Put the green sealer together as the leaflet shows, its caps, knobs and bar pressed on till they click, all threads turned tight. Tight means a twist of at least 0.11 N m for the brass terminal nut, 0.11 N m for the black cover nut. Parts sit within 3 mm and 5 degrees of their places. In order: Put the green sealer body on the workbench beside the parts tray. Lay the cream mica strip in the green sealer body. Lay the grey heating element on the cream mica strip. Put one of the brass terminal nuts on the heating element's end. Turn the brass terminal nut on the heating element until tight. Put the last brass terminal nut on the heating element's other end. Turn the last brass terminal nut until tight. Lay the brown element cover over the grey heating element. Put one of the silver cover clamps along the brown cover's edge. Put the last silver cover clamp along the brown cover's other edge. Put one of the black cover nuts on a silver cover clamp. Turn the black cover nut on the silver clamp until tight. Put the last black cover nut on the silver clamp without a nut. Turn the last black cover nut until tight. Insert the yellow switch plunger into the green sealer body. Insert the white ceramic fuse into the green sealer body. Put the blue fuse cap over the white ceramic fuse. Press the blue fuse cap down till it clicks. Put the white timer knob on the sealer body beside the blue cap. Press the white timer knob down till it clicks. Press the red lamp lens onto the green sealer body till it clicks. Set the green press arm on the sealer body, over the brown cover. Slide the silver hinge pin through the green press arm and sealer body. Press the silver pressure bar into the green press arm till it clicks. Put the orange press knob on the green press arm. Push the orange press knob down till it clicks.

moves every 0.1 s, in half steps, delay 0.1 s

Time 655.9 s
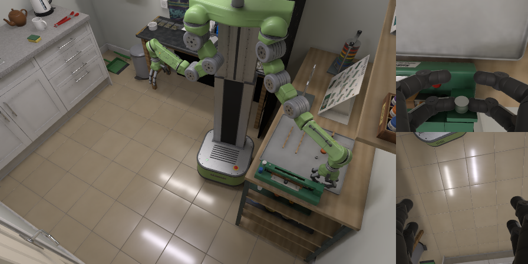C552 R419804604500600500440500420126t518426647i518574647m482574647r482426647e483764568 L650820407498600498587500451026t518521630i518479630m482485627r482515626e614749475

Lm500503497r500496498
L498494501m500502498r500497499
Lm500501499r500499500
Lm500500501r500500501
Lm500499501r500501501
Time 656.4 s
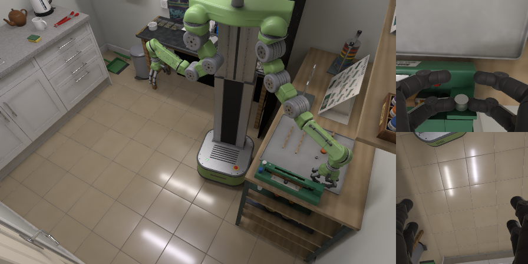C552 R419804604500600500440500420126t518426647i518574647m482574647r482426647e483764568 L650820407498600497587500451026t518521630i518479630m482485627r482515627e614748475

Lm500498502r500502502
Lm500498502r500503502
Lm500497502r500504502
Lm500496502r500504502
Lm500495502r500504502
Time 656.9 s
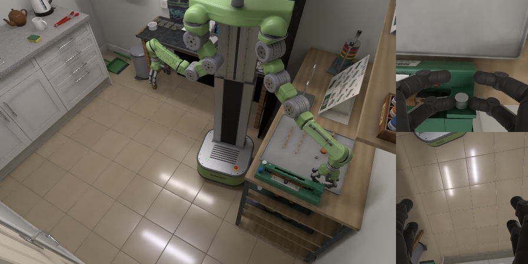C552 R419804604500600500440500420126t518426647i518574647m482574647r482426647e483764568 L650819407498600497587500451026t518521630i518479630m482483629r482518629e614748475

Lr500504502
Lm500496502
Lr500503501
hold
hold
hold
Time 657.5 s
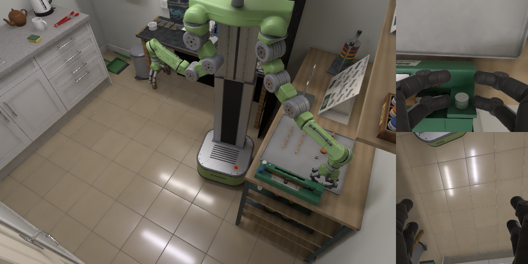C552 R419804604500600500440500420126t518426647i518574647m482574647r482426647e483764568 L650820406498600497587500451026t518521630i518479630m482478631r482523631e614748475

Lm500501499
Lr500499500
hold
L500498504
L501498506m500501500r500498499
L502498508
L502498508
hold
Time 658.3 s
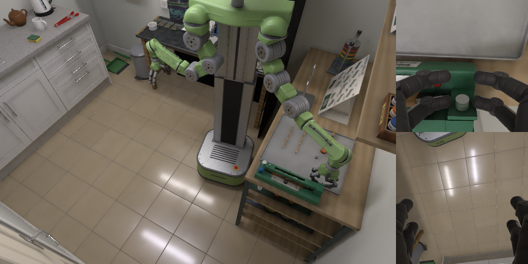C552 R419804604500600500440500420126t518426647i518574647m482574647r482426647e483764568 L650820407498600497587500451026t518521630i518479630m482479631r482521630e614749476

hold
hold
L501490502
L502480504
L501468506
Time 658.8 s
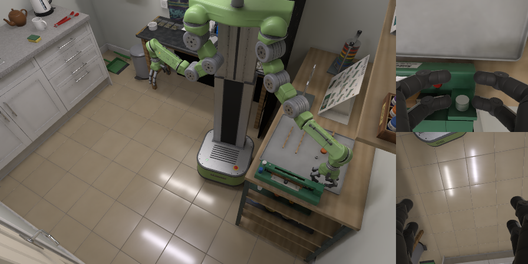C552 R419804604500600500440500420126t518426647i518574647m482574647r482426647e483764568 L651818408498600497587500451026t518521630i518479630m482479631r482521630e614748476

L503462510500496500500
L511466523500486500500
L524476540500474500500t500501500i500499500m500499500r500501500
L538494564501460502500
L552506584502448499500t500502500m500498500e509528551
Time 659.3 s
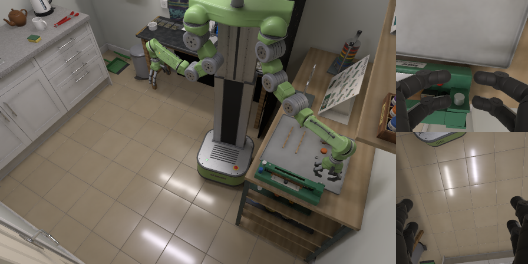C552 R419804604500600500440500420126t518426647i518574647m482574647r482426647e483764568 L655812415499600497595500467027t518522630i518478630m482479631r482522630e615749482

L561516599502438499500t500501500i500499500m500499500r500501500e511534559
L567518607503432501500i500499500m500499500r500501500
L570520613503430501500
L571520615502428499500
L571520615502428499500
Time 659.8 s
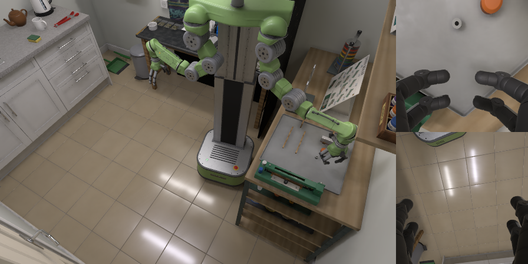C552 R419804604500600500440500420126t518426647i518574647m482574647r482426647e483764568 L673817443500600498596500527029t518523630i518477631m482477631r482523631e617756498

L572518612503428501500
L568518609503430501500
L564518605503434501500
L556516588502444499500
L546510571502454499500
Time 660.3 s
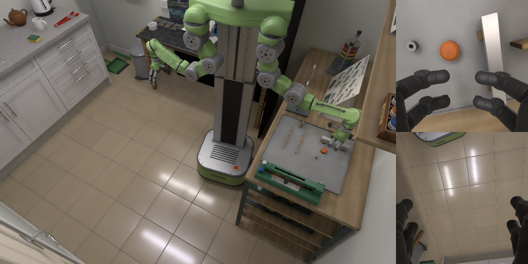C552 R419804604500600500440500420126t518426647i518574647m482574647r482426647e483764568 L691822472500600499561500579029t518523630i518477631m482477631r482523631e623757509

L530506548500470500500
L517504530500482500500
L506502513502492499500
hold
hold
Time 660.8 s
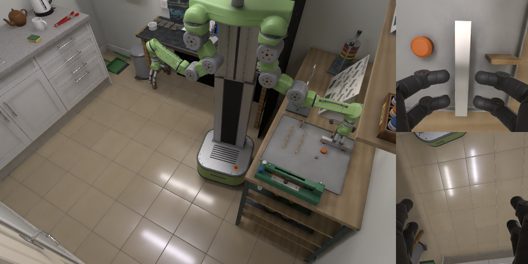C552 R419804604500600500440500420126t518426647i518574647m482574647r482426647e483764568 L694823477500600500551500586029t518523630i518477631m482477631r482523631e625757511

hold
hold
hold
L497498499
hold
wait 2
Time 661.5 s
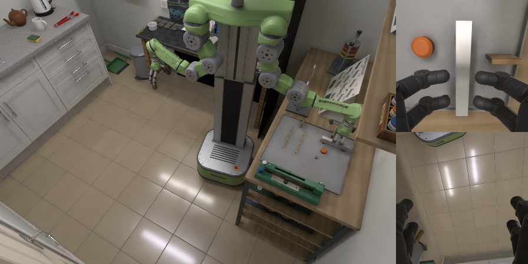C552 R419804604500600500440500420126t518426647i518574647m482574647r482426647e483764568 L694823477500600500551500586029t518523630i518477631m482477631r482523631e625757511

L498502501
L498508501
L496516502500498500500
L497520504
L497522504500498500500
L498520501
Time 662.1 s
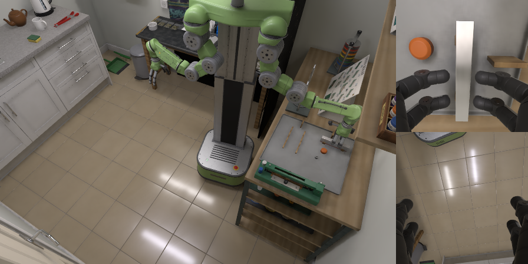C552 R419804604500600500440500420126t518426647i518574647m482574647r482426647e483764568 L694827477500600500550500587029t518523630i518477631m482477631r482523631e625758511

L498514501
L498508501
L498504501
hold
hold
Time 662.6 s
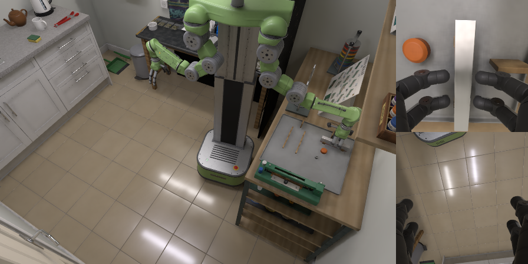C552 R419804604500600500440500420126t518426647i518574647m482574647r482426647e483764568 L694830477500600500550500587029t518523630i518477631m482477631r482523631e625759511

Lt500497500i500503500m500503500r500497500
Lt500495500i500505500m500505500r500495500
Lt500495500m500505500r500495500
Li500505500m500505500r500495500
Lt500498500i500505500m500505500r500495500
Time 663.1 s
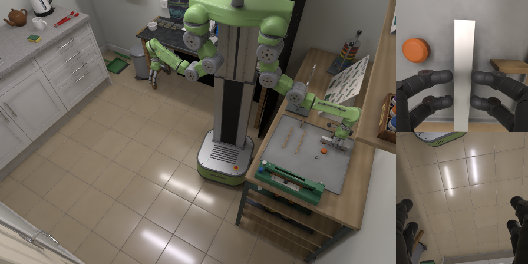C552 R419804604500600500440500420126t518426647i518574647m482574647r482426647e483764568 L694830477500600500550500587019t518518630i518483631m482483631r482517631e625759511

Lt500501499i500503498m500503498r500497498
Lt500500498i500504497m500504497r500496497
hold
hold
Lt500499500i500502499
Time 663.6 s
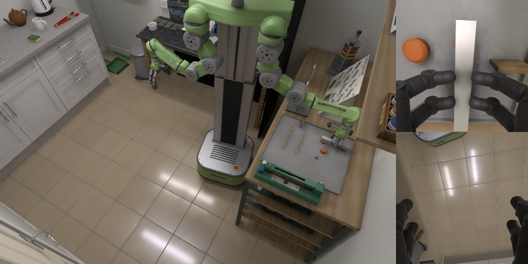C552 R419804604500600500440500420126t518426647i518574647m482574647r482426647e483764568 L694830477500600500550500587017t518518629i518485629m482484629r482517630e625759511

hold
L498498501
L498494501
L500490500
L500482500i500503499m500503499r500495498
L497474499t500498499i500504498m500504498r500494497
L492468497i500505498m500505498r500493497
L480462487i500506497m500506497
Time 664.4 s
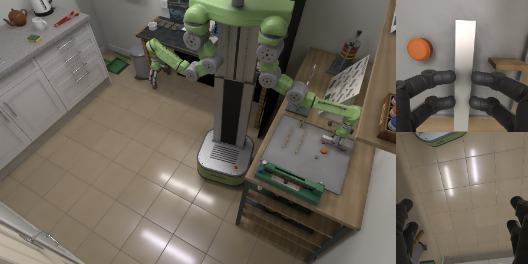C552 R419804604500600500440500420126t518426647i518574647m482574647r482426647e483764568 L693825477500600500550500587017t518518629i518485629m482484630r482517630e625758511

L465464477t500497499m500507497r500492497
L444468463t500496498i500507496m500508496r500491495
L427472451i500508496r500490495
L412472438t500495497m500509495r500489494
L403472433i500509495m500510495r500488494
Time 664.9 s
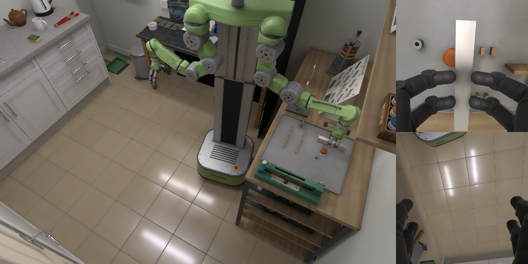C552 R419804604500600500440500420126t518426647i518574647m482574647r482426647e483764568 L679817466501600500550499587017t518518629i518485629m482485630r482517630e615757510

L399470429498498501500t500494496i500510494m500511494
L399470429i500511494r500487493e458496487
L398470427m500512494r500486493
L396470428501500502500
L396470428
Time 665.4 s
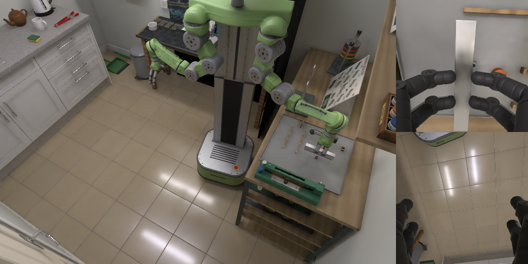C552 R419804604500600500440500420126t518426647i518574647m482574647r482426647e483764568 L653810447501600500549499587017t518518629i518485629m482484630r482517630e604755507

L396470428t501493496m500512493
L398470427
L398470427
L402472430
L405474432499500503500
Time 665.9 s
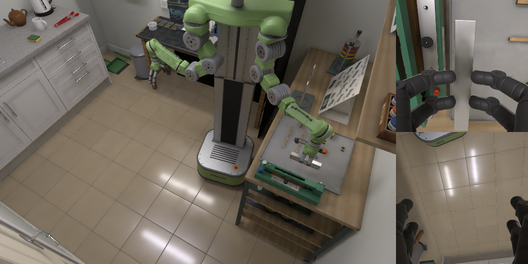C552 R419804604500600500440500420126t518426647i518574647m482574647r482426647e483764568 L627803428501600500549499587017t519517629i518485629m482485630r482517630e597750499

L414478442
L427486451
L447496463
L466504476
L483508488
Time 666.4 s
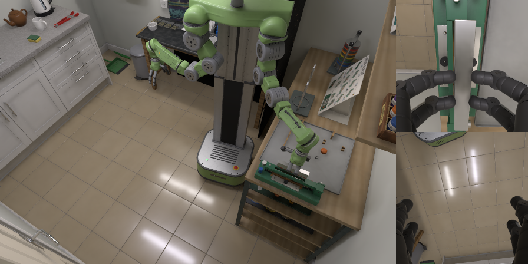C552 R419804604500600500440500420126t518426647i518574647m482574647r482426647e483764568 L609801416500600500549500587017t519517629i518485629m482485630r482517630e592746490

L495508498
L499504503
hold
L501498502
hold
hold
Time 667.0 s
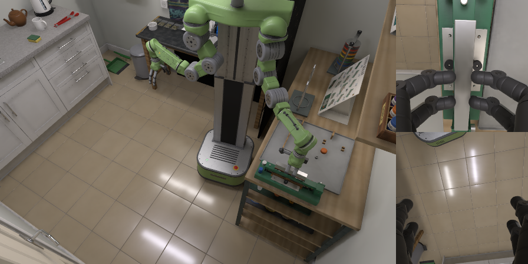C552 R419804604500600500440500420126t518426647i518574647m482574647r482426647e483764568 L609802415500600500549500587017t519517629i518485629m482485630r482517630e592746490

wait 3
L502498504
hold
L500498504
hold
hold
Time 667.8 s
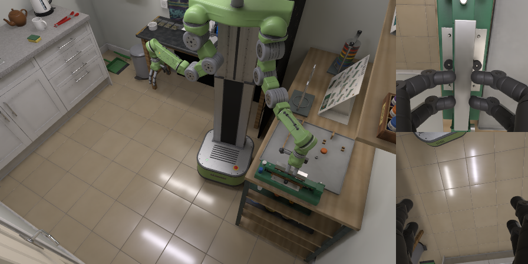C552 R419804604500600500440500420126t518426647i518574647m482574647r482426647e483764568 L609802416500600500549500587017t519517629i518485629m482485630r482517630e592747491

L501496502501498502500
L503496501502498504500
L503496501503498505500
L503498501503500505500
L501502502
